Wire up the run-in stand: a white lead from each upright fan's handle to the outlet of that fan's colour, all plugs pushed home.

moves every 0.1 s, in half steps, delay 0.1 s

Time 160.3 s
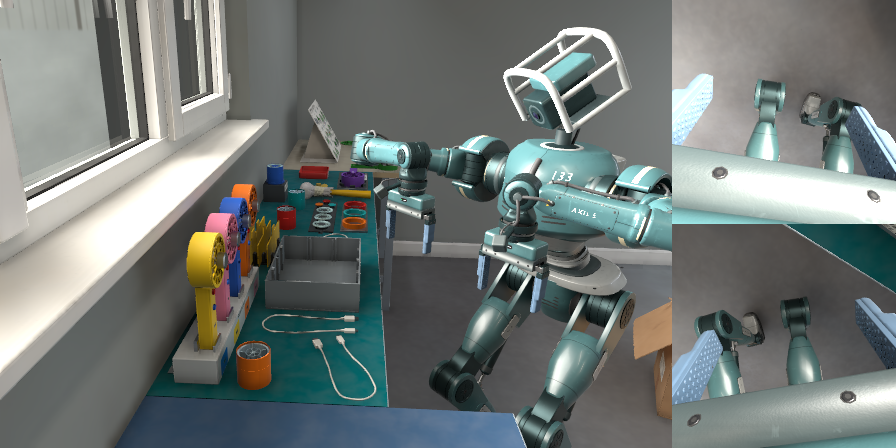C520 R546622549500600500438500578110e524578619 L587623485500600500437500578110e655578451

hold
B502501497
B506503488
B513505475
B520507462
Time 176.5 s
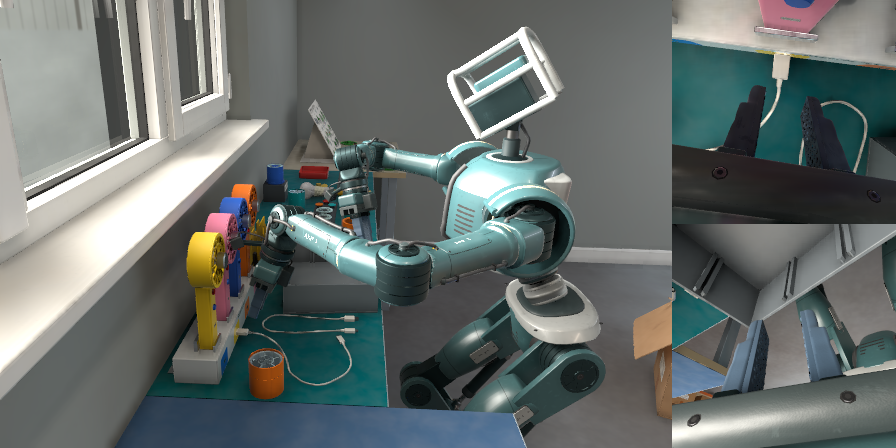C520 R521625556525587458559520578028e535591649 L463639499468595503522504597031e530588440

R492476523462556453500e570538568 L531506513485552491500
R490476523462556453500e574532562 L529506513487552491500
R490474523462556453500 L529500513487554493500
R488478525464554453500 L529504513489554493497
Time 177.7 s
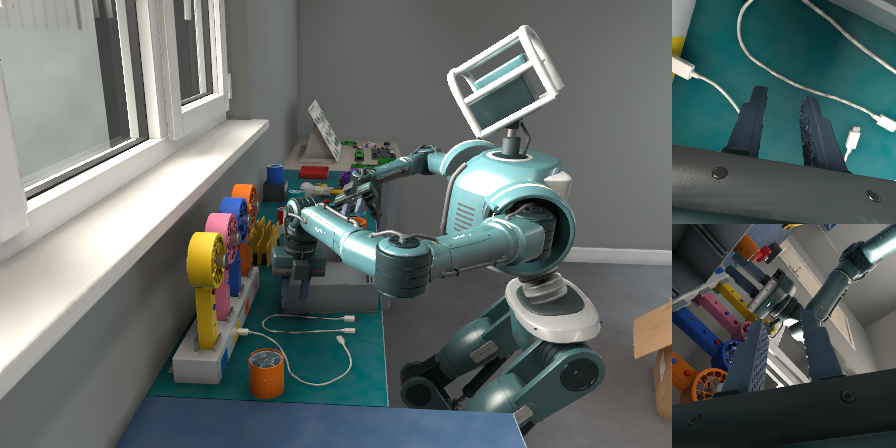C520 R511613575477513403578443474028e582595676 L481641508490599507599509514028e529587441

R474504546469550445500 L529504513497554494500
R472508547471552442500 L529504513499554494500
R472510549473550442500 L529504513499554492500
R474512548473546444500 L527502512501552494500
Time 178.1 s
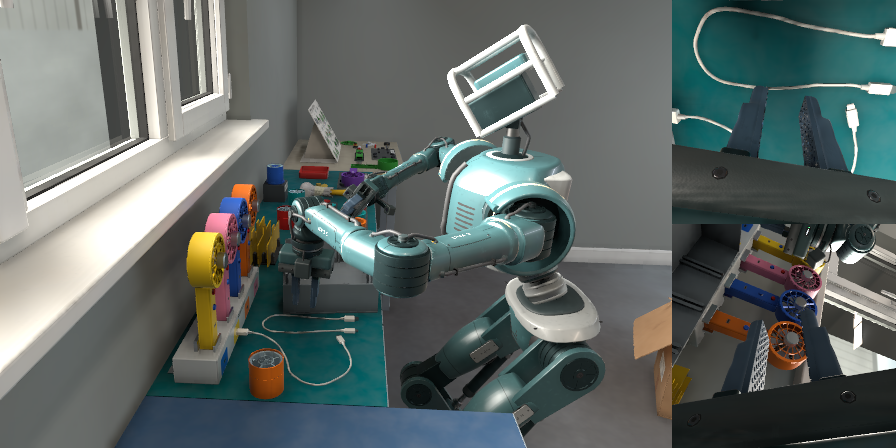C520 R506614585446509416535412467028e592589677 L488641511497600507596505474028e528588442

R483510536481532462500e522490502 L519502508502536496500
R492506519490516479500e512500501 L510500503500518498500e498494500
R495502510495510488500 L504500504500510498500
R495500508495508492500 L504498504500508500500
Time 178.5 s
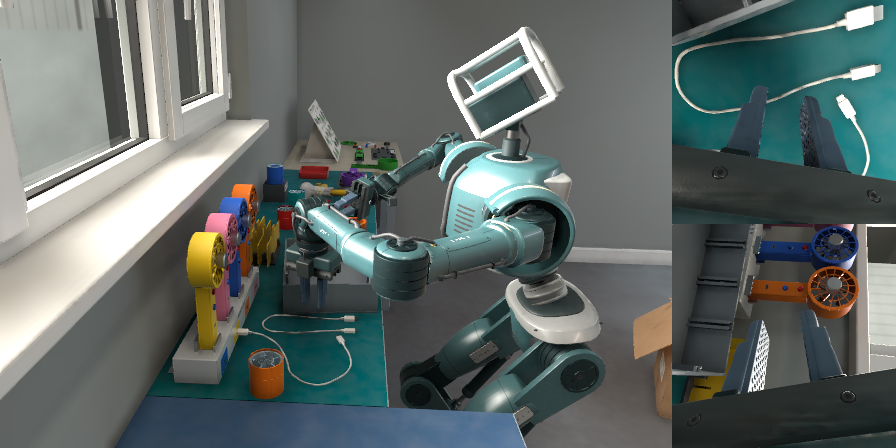C520 R503616592433516427506404474028e595587677 L491642512501600508588503452028e528588442

R495502508495508490500 L504502502500508500500
R495502510495508490500 L504500502500508498500
R495502510495508490500 L504500502502508498500
R495502510495508492500 L504500502502508500500
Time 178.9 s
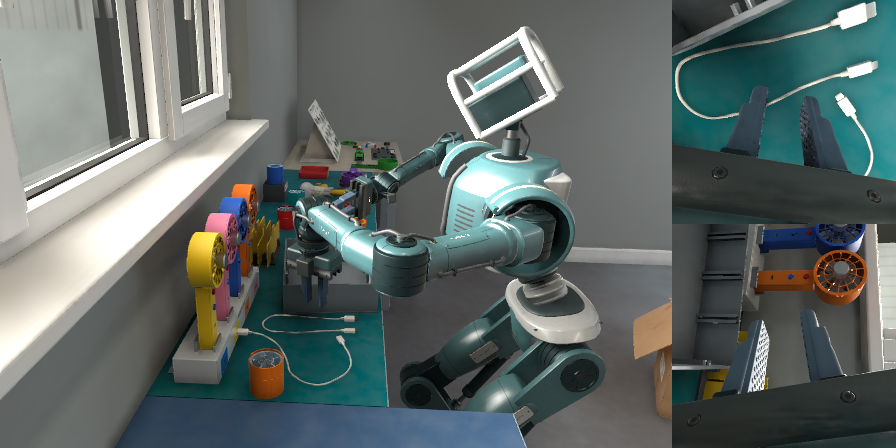C520 R502617594430518431498403477028e596587677 L492642513503600508585502447028e528588443

R495504510497508490500 L504502502500508500500
R497504508497508490500 L504502502500508498500
R499504508497506490500 L504502502500508498500
R499502508495508490500 L504500502500508500500
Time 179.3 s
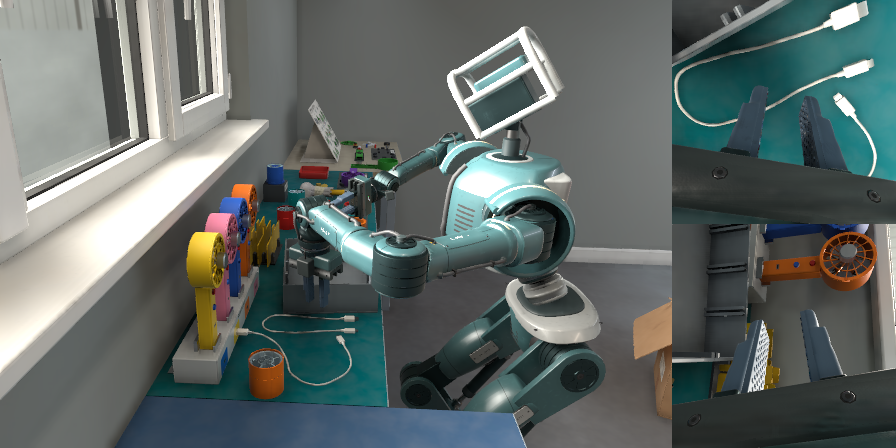C520 R501618596428521434490403480028e597588677 L493642513504600508581502442028e528588443

R492506521490518479500e512516501 L512500505502520498500e498502500
R482514542482532459500e510504501 L521500510504538496500e498496500
R475518562475546442500e506492501 L525500514506550495500e496496502
R476526566472546434500 L529506513506552495500
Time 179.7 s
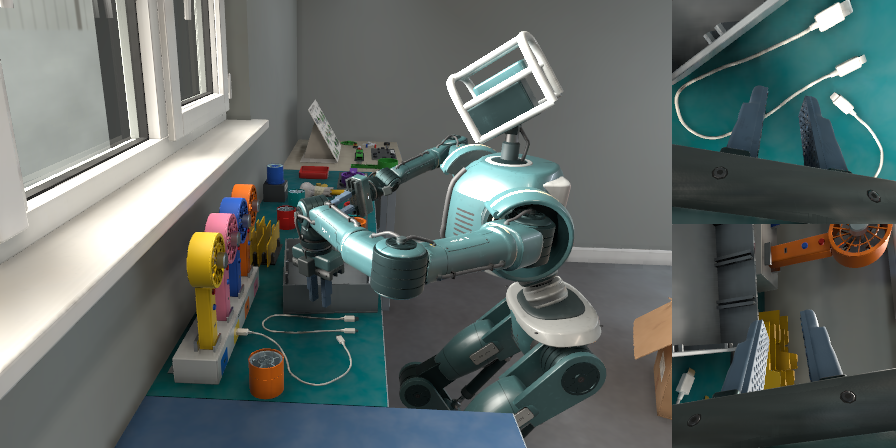C520 R498619602423531445467406493028e599589677 L496642515507599509568502427028e528589443

R479532558470540432500e484500501 L529504511508554495500
R482540548470536432500e470502503 L529502513508554495500
R485544537472532430500e456500500 L529502513510554495500
R490550527472526428500e446498499 L529504513510554495500
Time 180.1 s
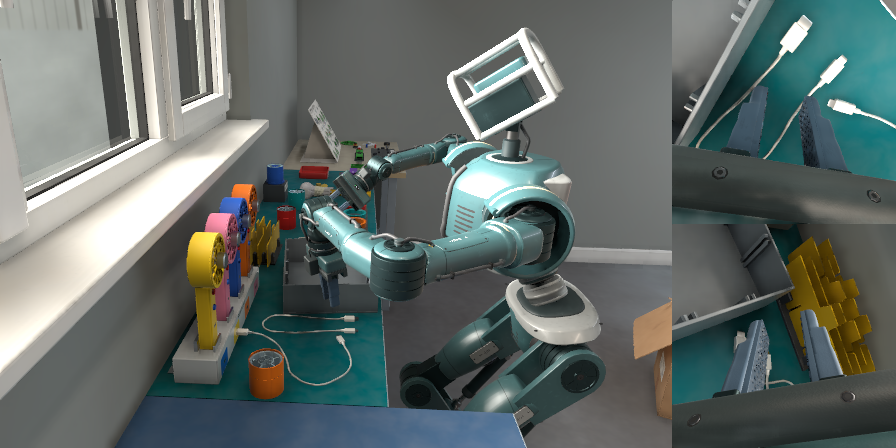C520 R494627614431558457429435526028e593589677 L503643518514599510534504406028e527590444

R493554517472522428500e436500498 L527504512510548495500
R495556508471520426500 L521502510508538495500
R495556507476516438500 L512500505506524497500
R491558507488512459500
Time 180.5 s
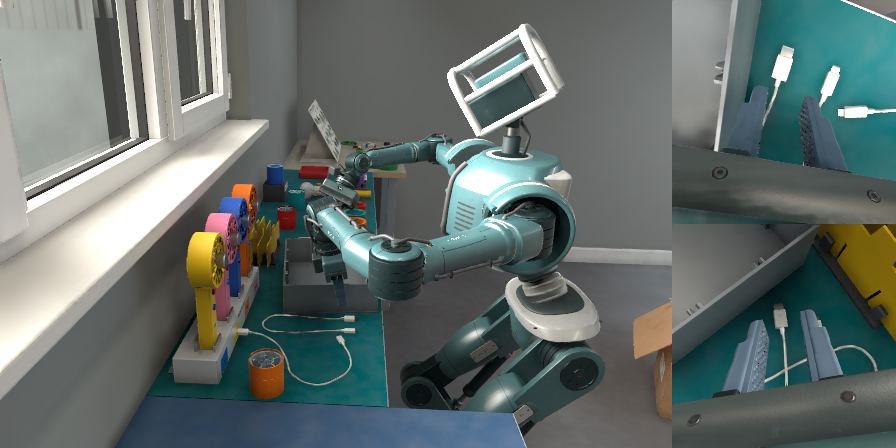C520 R493638617461578452413487548028e580590676 L508643520520597510503510401028e527591445

R491548507498506480500 L502500500
R494524505 L500500500500500500500
R498504502502500500500
hold
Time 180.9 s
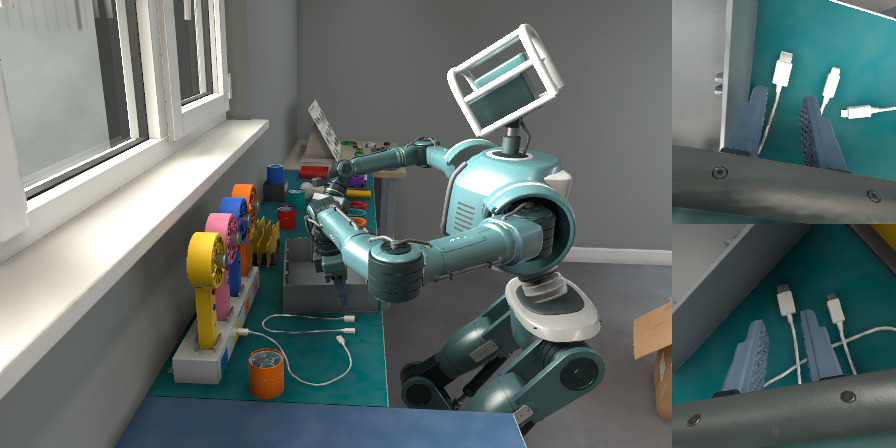C520 R491646619470582451414500552028e576592675 L508643520521597511500511401028e527591445

hold
hold
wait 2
R500500498
hold
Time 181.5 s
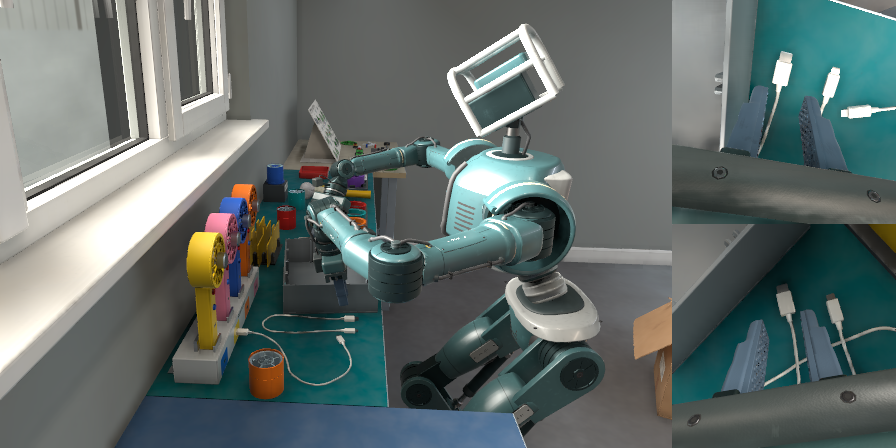C520 R491646618470582451414499552028e576592675 L508643520521597511500511401028e527591445

hold
hold
L504514502
L508528503
L512542505
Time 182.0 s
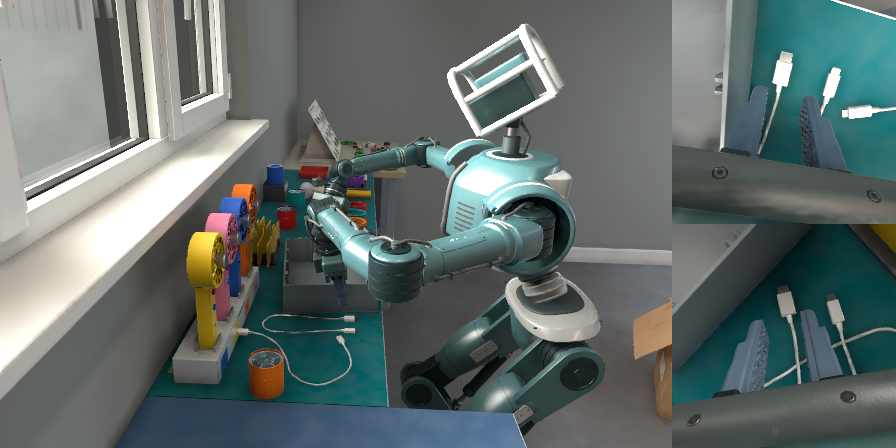C520 R491646618470582451414499552028e575592675 L509645520521597511500511401028e527593445

L513546507
L510542505500502500500
L506528503
L504518502
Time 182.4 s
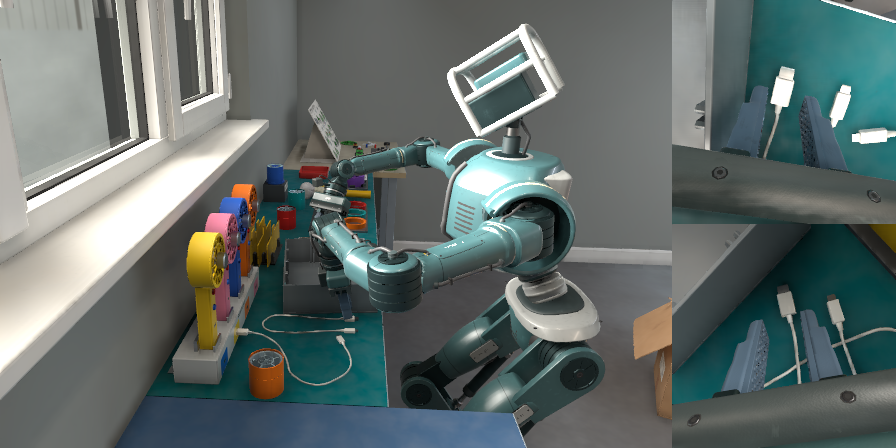C520 R491646618470582451414499552028e575592675 L511654521521597510500511401028e527597445

L502512502500496500491
L502506496496482498500
L501502492493466495500
L501500490493458493500
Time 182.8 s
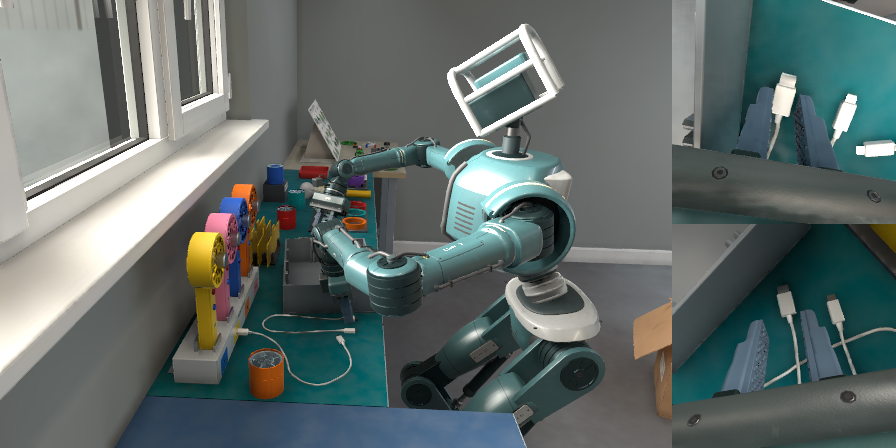C520 R491646618470582451414499552028e575592675 L511656521521597510508509401019e528598445

L499500490491456493500e505494490
L499500490491456493500e505492490
L499500490491458493500e505498492
L501502494497474490500e504504496
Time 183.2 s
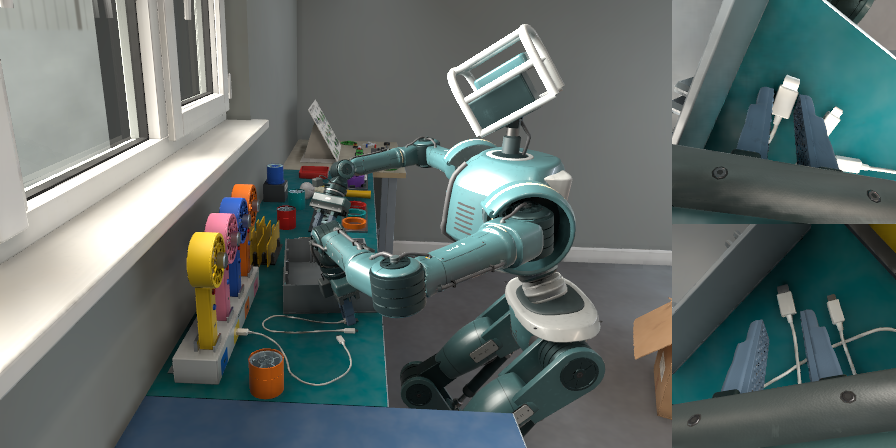C520 R491646618470582451414499552028e575592675 L511656519523597512540502408019e529597443

L502502498503492488509
L500502500507500487500
L500500500507500489500
L500500500503500494500
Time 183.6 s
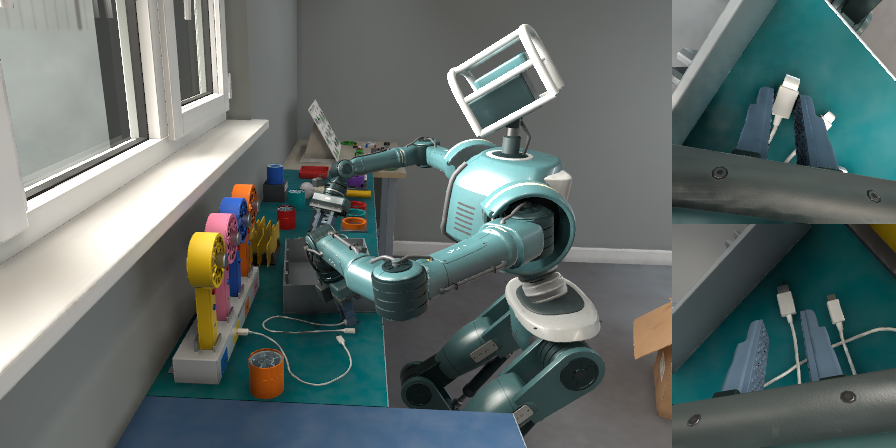C520 R491646618470582451414499552028e575592675 L512657518530594516547500412019e529599442

hold
hold
hold
hold
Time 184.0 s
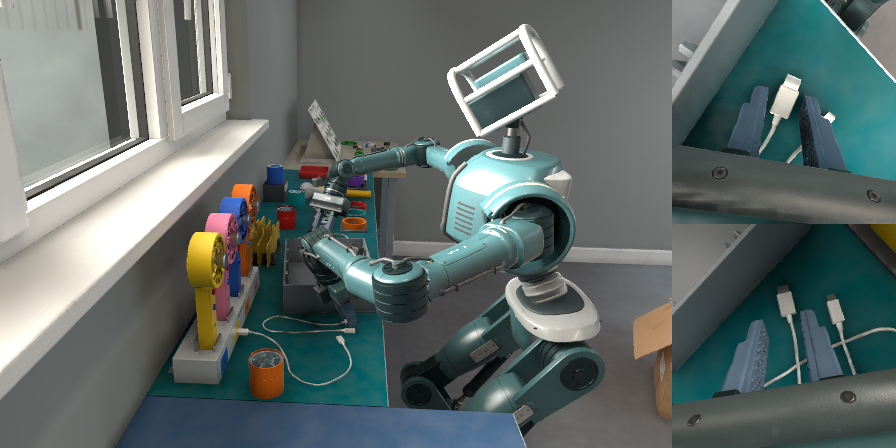C520 R491646618470582451414499552028e575592675 L512657518532593517547500412028e529599442

hold
L500500500500500500472
hold
hold
hold
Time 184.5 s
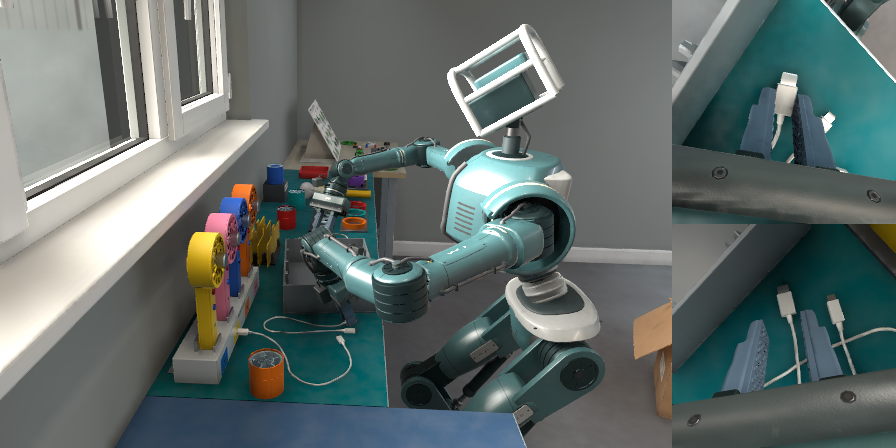C520 R491646618470582451414499552028e575592675 L512657518532593517547500412015e529599442

hold
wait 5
L500484498
L498468496500496500500
L486454497492478503500
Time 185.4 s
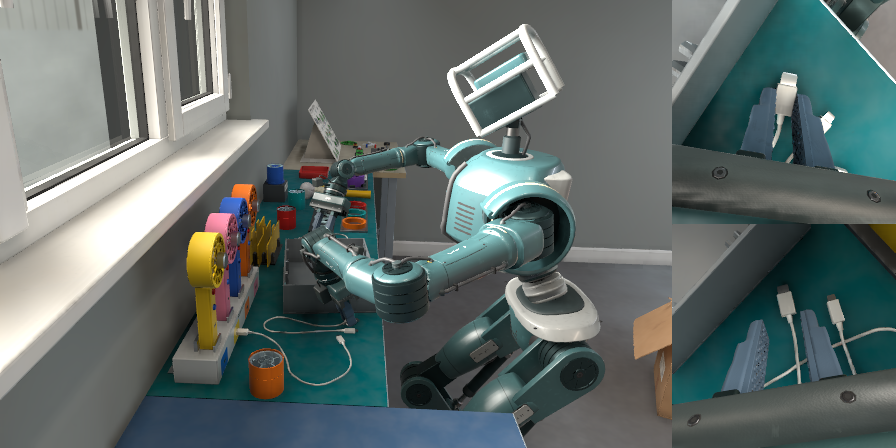C520 R491646618470582451414499552028e575592675 L511654518531593517547500412015e529598442

L474450500484458503500
L466456505480444506500e491460509
L462466505481436508500
L460472506483434510500
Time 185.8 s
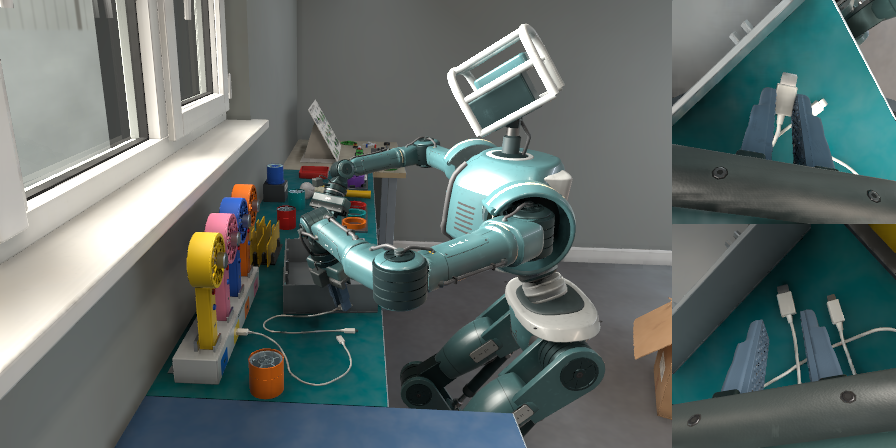C520 R491646618470582451414499552028e575591675 L506645518523596515573493432015e528590443

L460474506487432509500
L460474506489432509500
L459476508489432509500e493472513
L457478508491432509500
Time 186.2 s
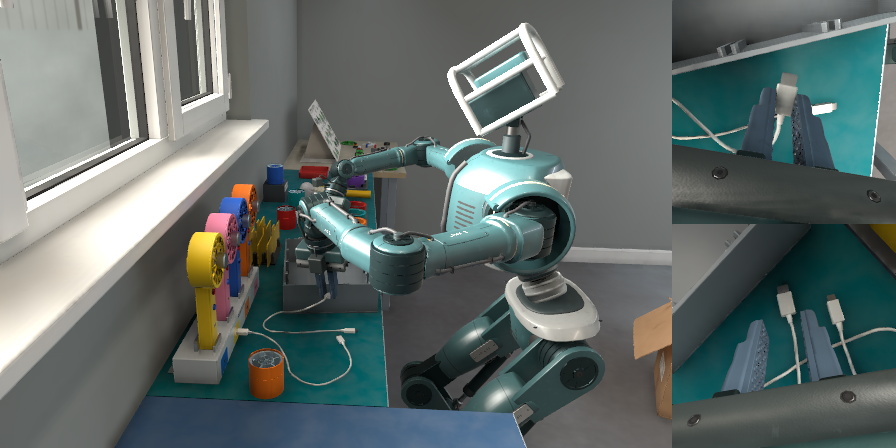C520 R491646618470582451414499552028e575591675 L497639519509599514597494476015e526585445

L456482506493432511500
L454484506495432510500
L455486508497430510500
L453486508501430512500e492482519
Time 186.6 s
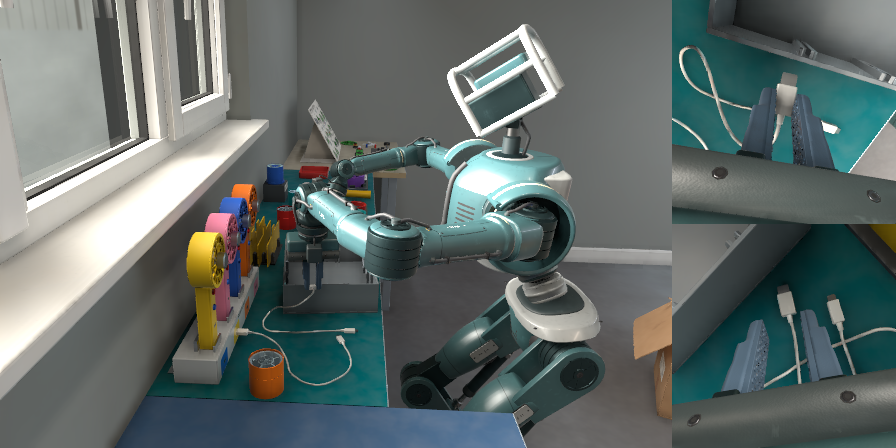C520 R491646618470582451414499552028e575592675 L488635521496599510596501526015e525582449

L453488508503432514500e493482517
L452490506505432514500
L453494508507432513500
L452500506509432513500
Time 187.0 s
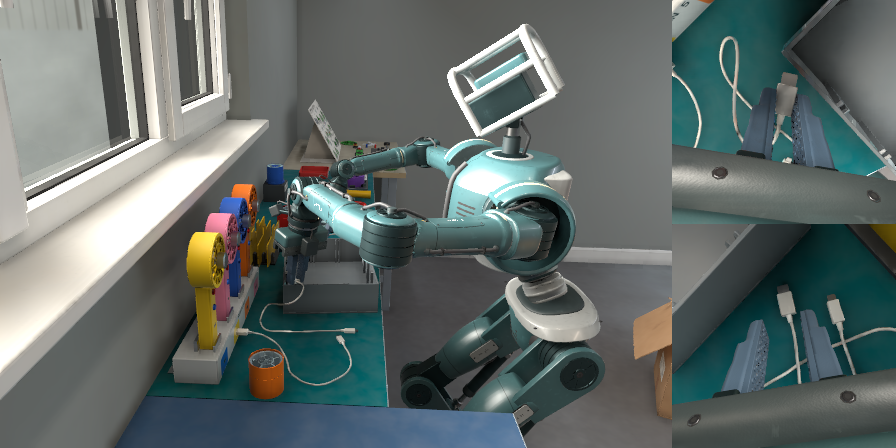C520 R491646618470582451414499552028e575592675 L478633523483598508571507570015e523579453

L454504506511434513500
L453508508513434515500
L453508508516436517500e492504519
L463508507515446515500e493498517
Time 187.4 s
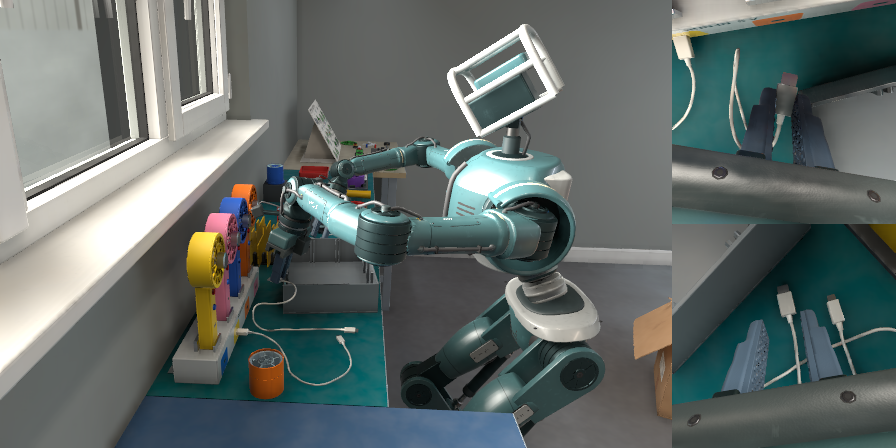C520 R491646618470582451414499552028e575592675 L467634524470595504528505596015e521581457

L472504502511460511500e495500512
L484502501507478505500
hold
hold
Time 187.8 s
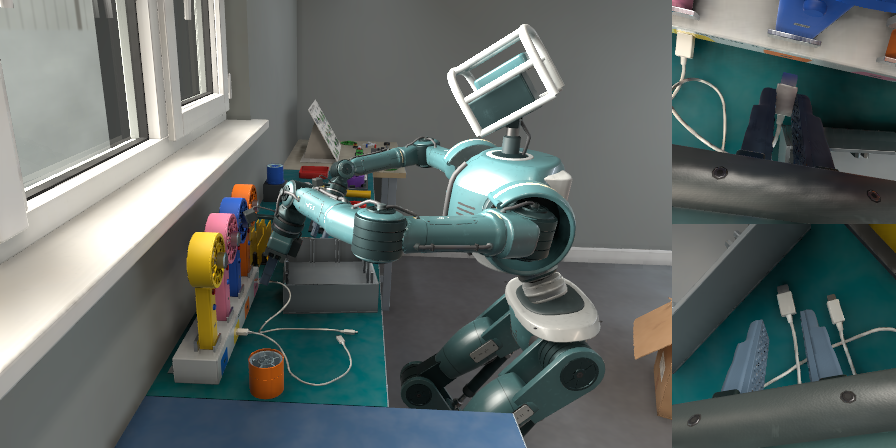C520 R491646618470582451414499552028e575592675 L462635525463593503504499600015e521581458

hold
hold
hold
hold
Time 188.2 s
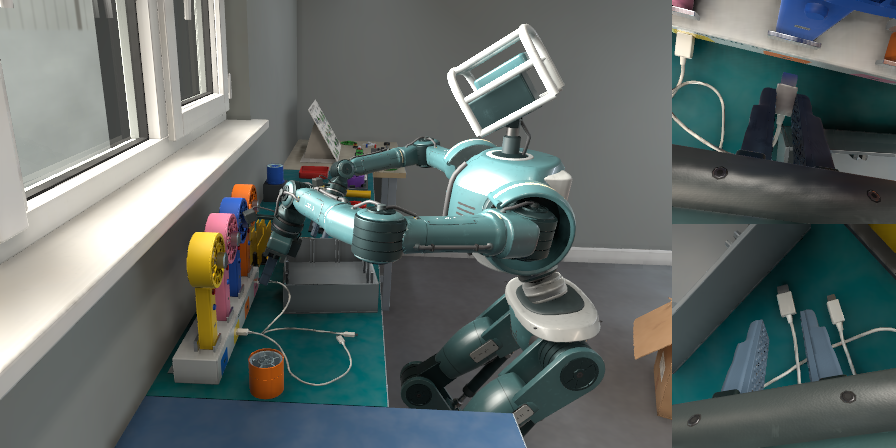C520 R491646618470582451414499552028e575592675 L462635525463593503504499600015e521581458

hold
L498522500500500498500
L496542500
L496552502500500496500
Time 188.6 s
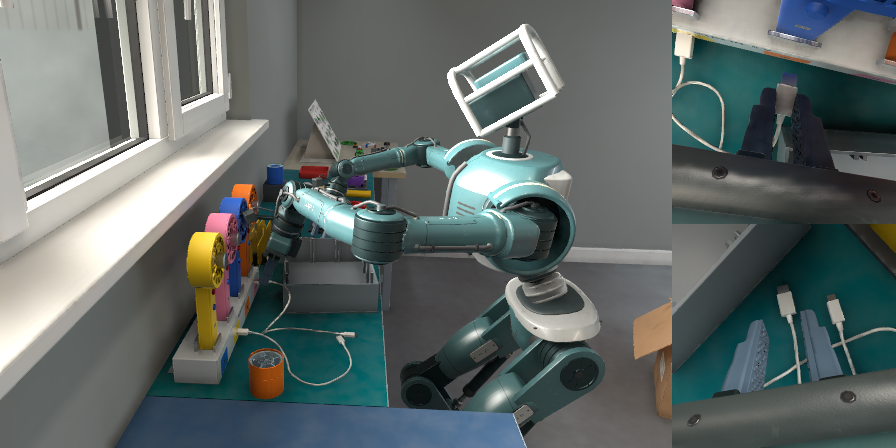C520 R491646618470582451414499552028e575592675 L462638525464593502504499600015e520583459

L496550502
L494550503500500498500
L494548503500500498500
L492532501
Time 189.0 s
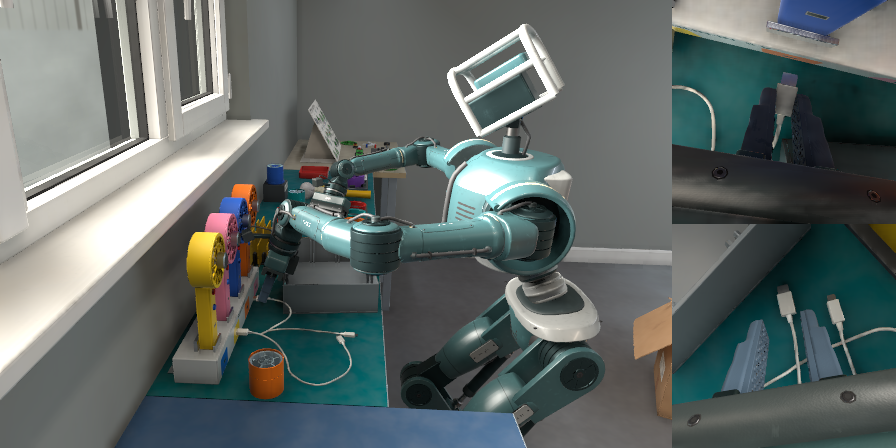C520 R491646618470582451414499552028e575592675 L461649525466594502504499600015e519589461

L490516499
L490504501
L490500501
L490500501
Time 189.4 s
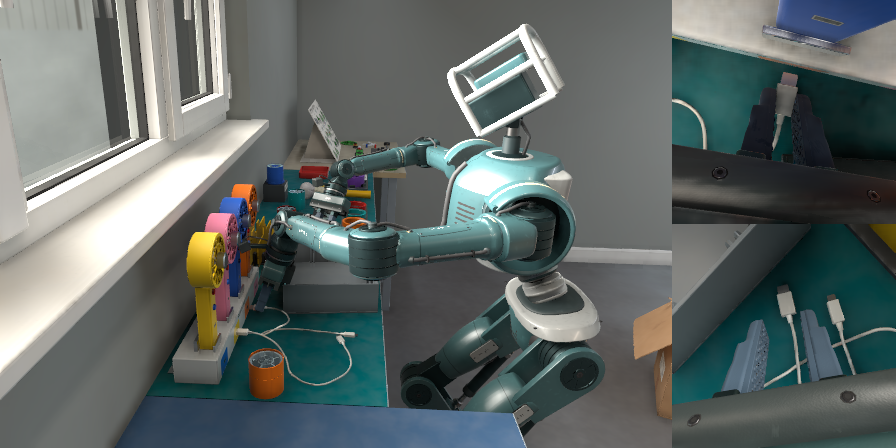C520 R491646618470582451414499552028e575592675 L459652525466594502504499600015e519590462

L490500501
L488500501
L486498501
L480500500
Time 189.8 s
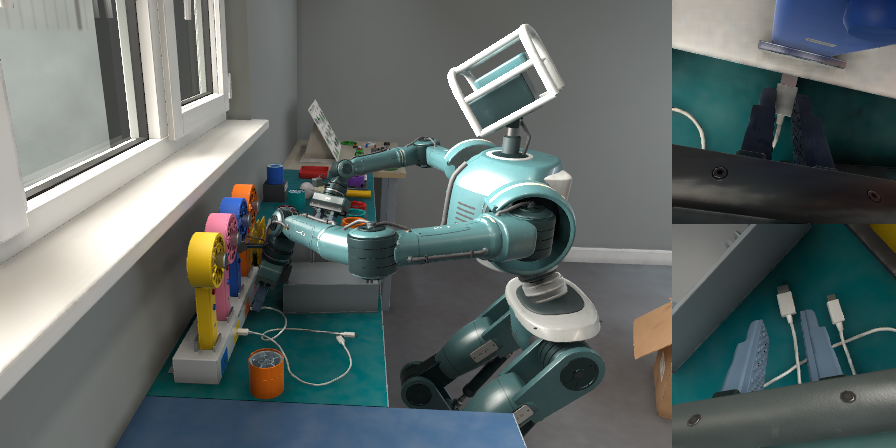C520 R491646618470582451414499552028e575592675 L457652525467594502503499600015e519590463

L478500502e497494510
L474500502
L476498502
L476498502
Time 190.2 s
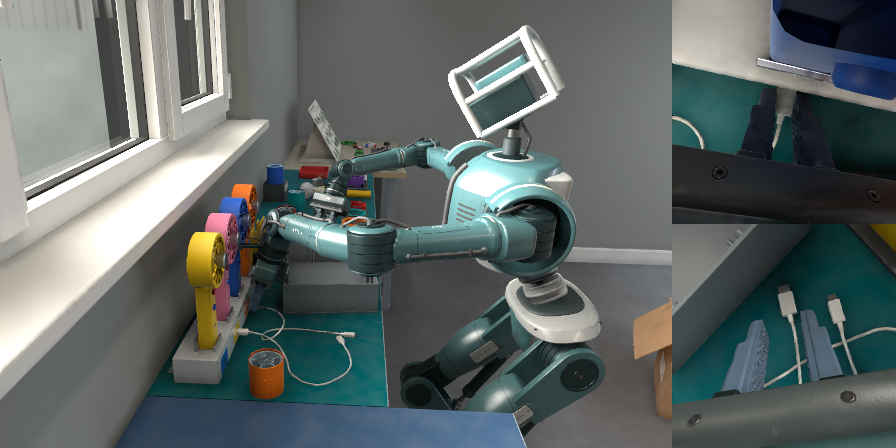C520 R492646618470582451414499552028e576592675 L456652525468595502504500600015e518590465

hold
hold
L482500502
L490500501
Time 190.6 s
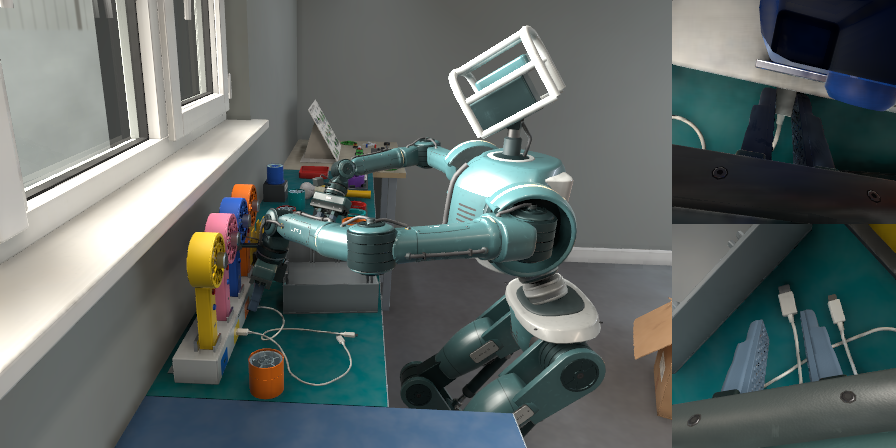C520 R492646618470582451414499552028e576592675 L456652525469595501504500600015e518590465

L496500500503500506500
L502498502
L502498502
L502498502
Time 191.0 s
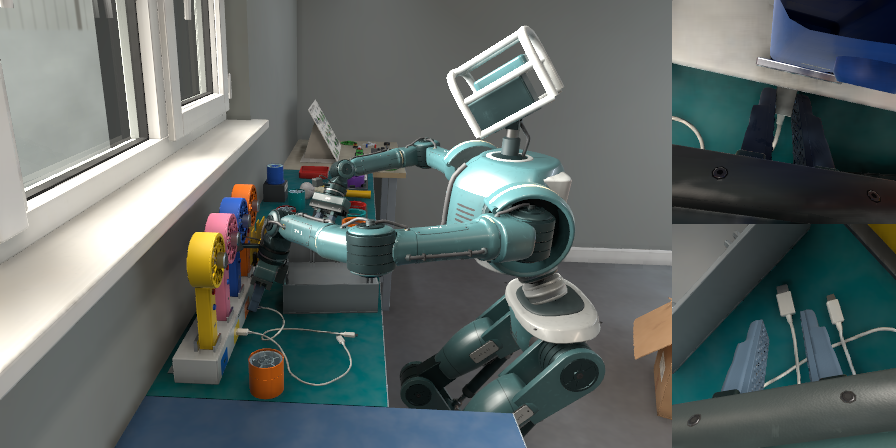C520 R491646618470582451414499552028e575592675 L456652525466594502504499600015e518590464

hold
hold
R495512494509500493500
R491526489521498488500
R486538481529496483500
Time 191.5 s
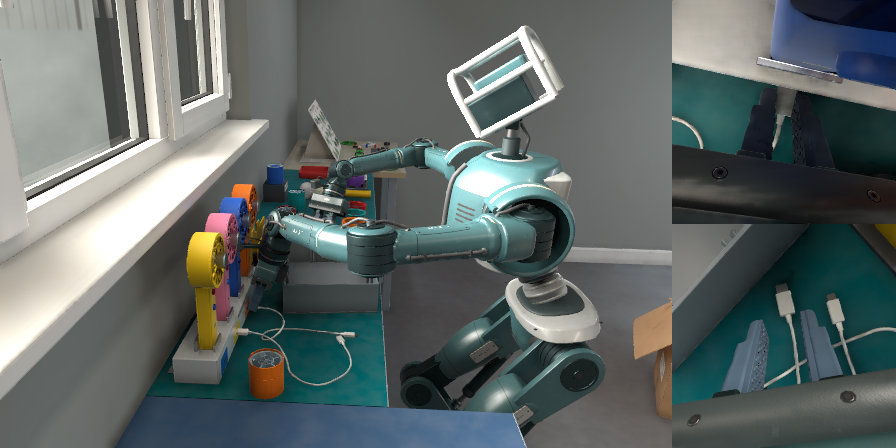C520 R490648617474587457414499551028e571593673 L456652525466594502504499600015e518590464

R484544479532496481500
R488540483525496486500
R493528491511498493500
R498518496
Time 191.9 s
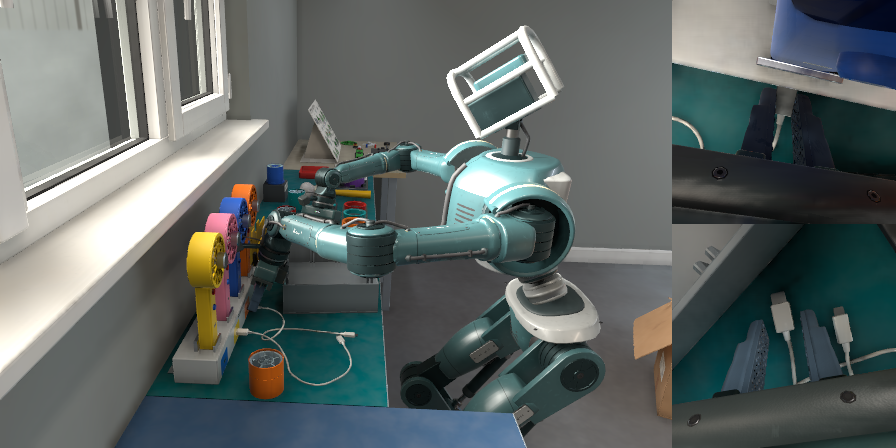C520 R488656614484595472413500548028e559595668 L456652525466594502504499600015e518590464

R498512496e494496497
hold
hold
hold
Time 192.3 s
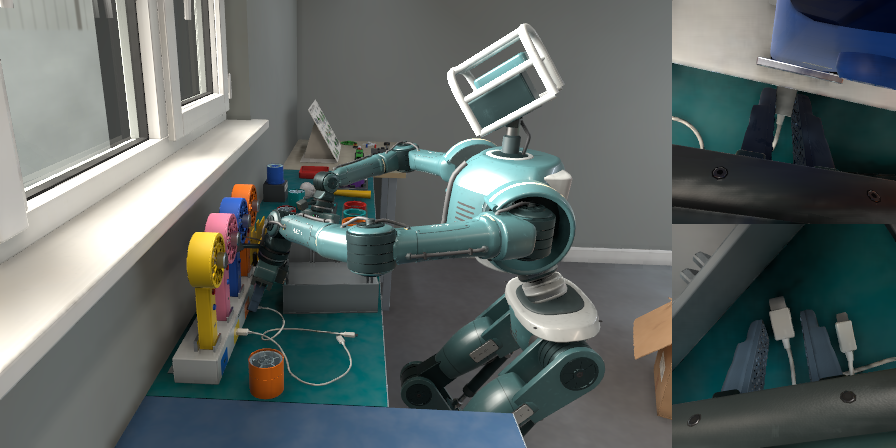C520 R487658613484595472413500549028e558594668 L456652525466594502504499600015e518589464

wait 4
R502498502
hold
hold
R500500500
hold
R500500500500500500472
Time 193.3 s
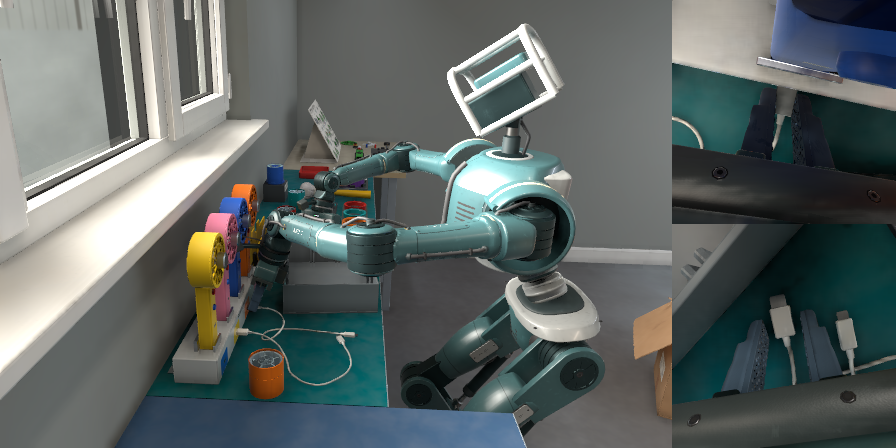C520 R488658613484595472413500549028e559594668 L456652525466594502504499600015e518589464

R500502500
hold
hold
hold
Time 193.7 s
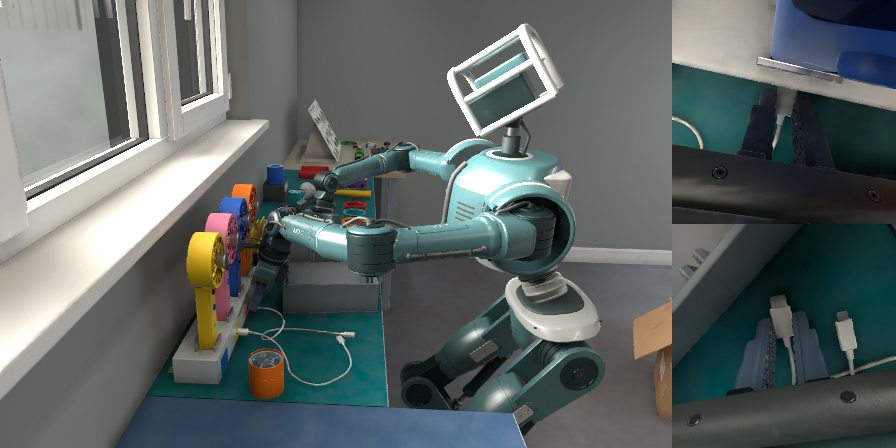C520 R488658613484595472413500549015e559594668 L456652525466594502504499600015e518589464

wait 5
L500500500500500500500
hold
hold
hold
L500500500500500500516
hold
hold
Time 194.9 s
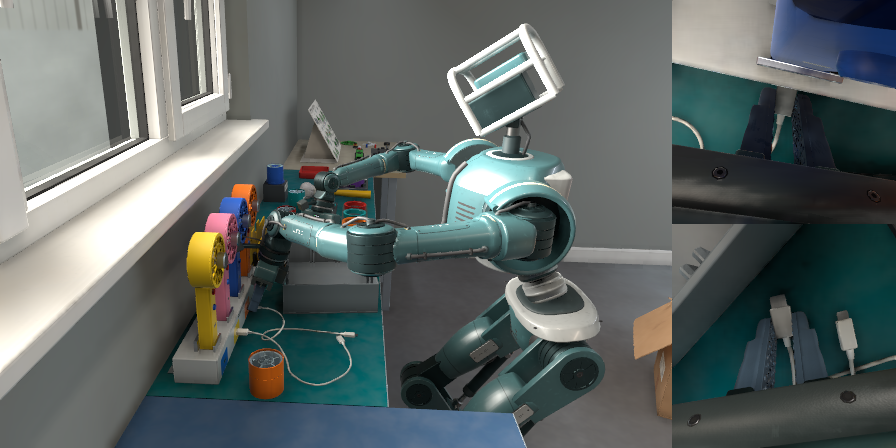C520 R488658614484595472413500549015e559594668 L456652525466594502504499600024e518589464

hold
R500494500 L502494500
R500476500500502502500 L508484499
R500452500500504504500 L514470499
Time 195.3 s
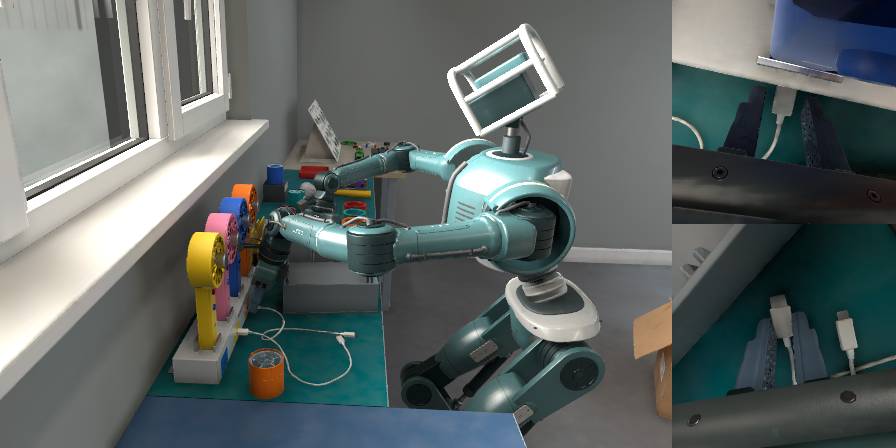C520 R488657613484595472413500549015e559594668 L456651525466594502504499600031e519589463

R500430504500508504500 L518456498
R499416512501514508500 L518450500498504500500
R498404526499526516500 L520448504494514503500
R500398540498538522500 L525456506492524505500
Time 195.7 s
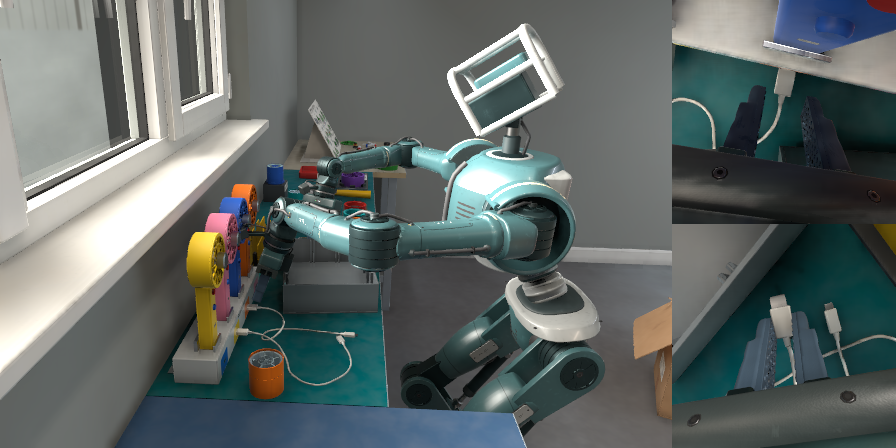C520 R487642615476594474417495556015e564589671 L460642525466594502506500600031e519584461

R498394548495546529500 L523466508488532505500
R497392553493548533500 L521476510487538507500e504474496
R499390552489546533500 L519482512485540507500e504480496
R500388550487542531500 L517484511485540509500e504482496
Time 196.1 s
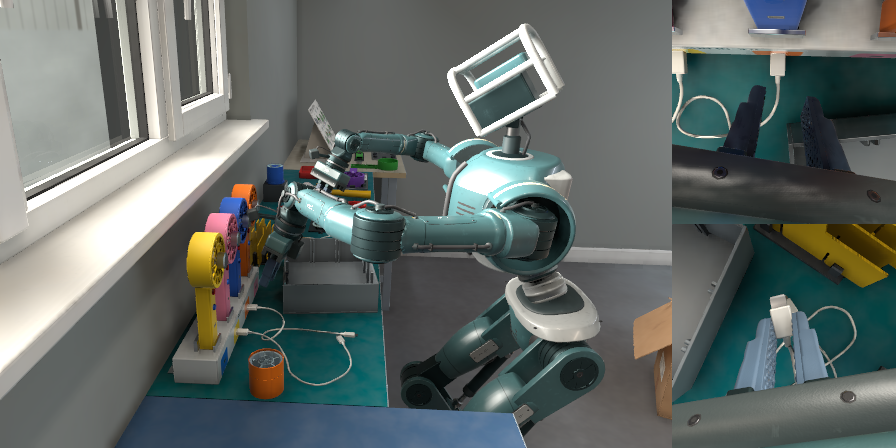C520 R487619626449585483443482580015e578586675 L464635527461592503530510595031e521579459

R500388548487540531500 L517486511483538510500e504486496
R500388546487538531500 L517486511483538508500e502486500
R500386544485536531500 L517486511483538508500
R500386542483532530500 L517488511483536510500
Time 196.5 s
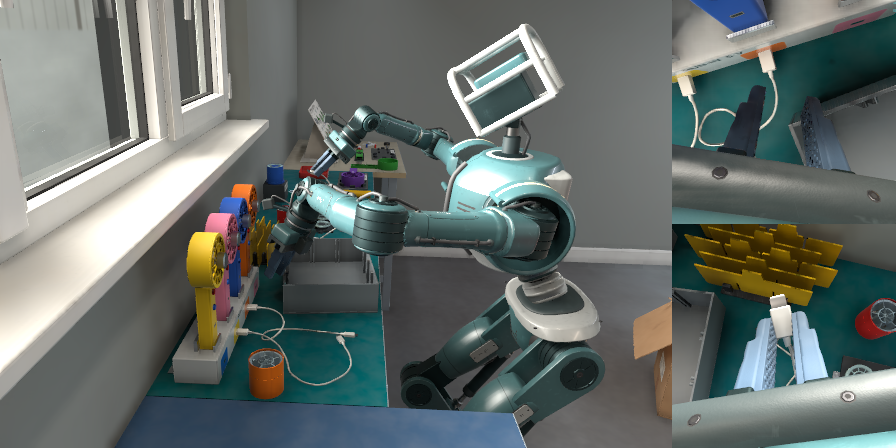C520 R487594636428569493474481595015e585585677 L468632530456590503555524580031e521576458

R502384540483530530500 L517488511481538510500
R502384540483528532500 L517486511481538508503
R501384538483526532500 L517486511481536508500
R503392534482520528500 L515486511481536510500
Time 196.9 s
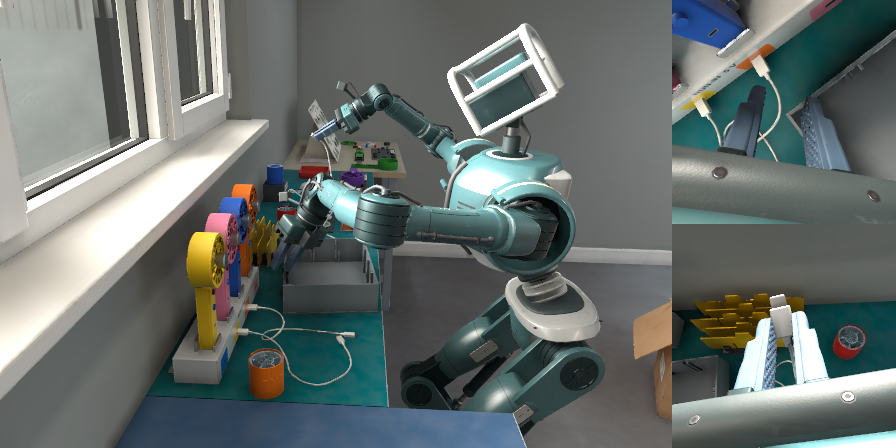C520 R487570645413550503499491600015e586583677 L472629532451587504572538558034e522573458

R502408522488514519500 L515486511481536510500
R501426514495508512500 L517486511479536508500e504476504
R500440504e477480494 L517486511479536508500e505472506
R500454500 L517486513479534510500
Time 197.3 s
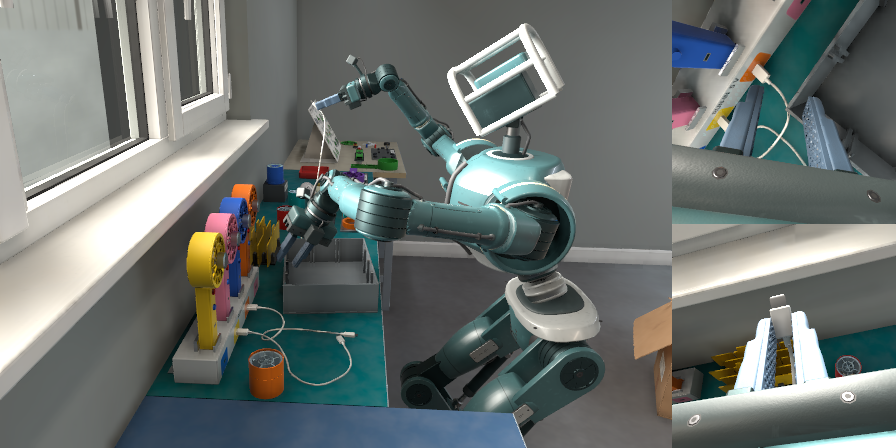C520 R487551649408539508508499600015e582580676 L475626534446584504581550530034e522569459

R500464498500500500500 L517486511477534510500
R500478500 L515488509481530508500
R500488500 L508492505488516503500
hold
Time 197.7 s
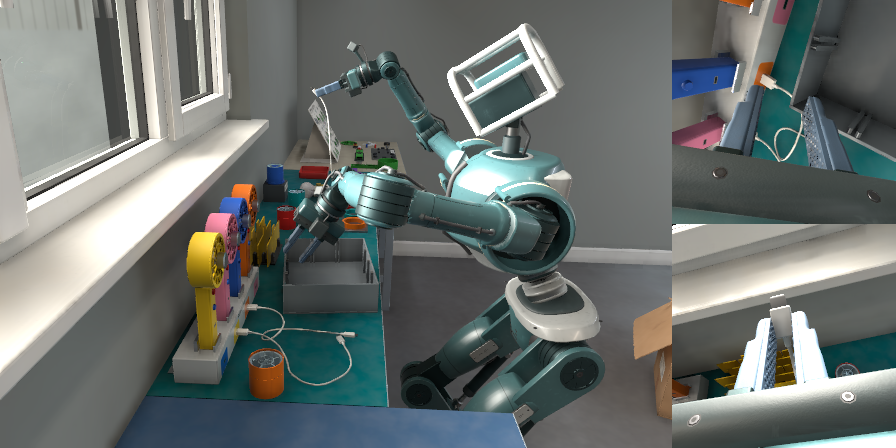C520 R487544649408539508508499600015e578577675 L479623536442581505582558503034e523565460

L500502500500500500500
hold
hold
hold
